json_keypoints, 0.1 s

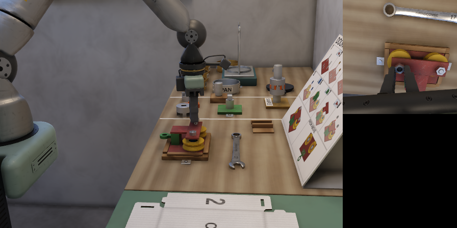R 281 -424 76, 0 0 -100, -98 -18 0, 16. Camera -811 -531 459, 94 14 -32, 14 -99 -4
{"arm": {"points": [281.5, -423.9, 196.2, 298.9, -420.9, 76.1, 263.3, -427.2, 76.2]}}

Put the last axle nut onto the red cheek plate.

{"arm": {"points": [284.3, -424.6, 195.2, 293.4, -427.8, 75.1, 274.5, -421.2, 75.2]}}
